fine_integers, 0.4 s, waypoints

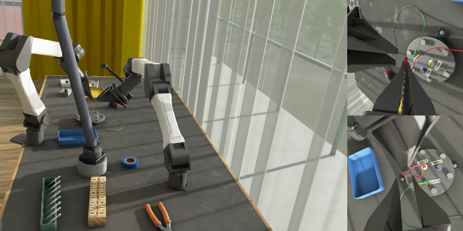R 322 176 134, -39 58 -71, 86 50 -7, 24. L 306 204 133, 43 -39 -81, -46 68 -57, 4. Camera -918 -594 690, 87 30 -39, 36 -93 10
32195,17595,13354,-12292,-20682,-4201,2359,30631,20425,13346,-8612,25955,-7581,368

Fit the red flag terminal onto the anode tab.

34791,14741,16954,-11794,-20228,-5060,6933,31955,22546,12846,-8663,27275,-3240,0
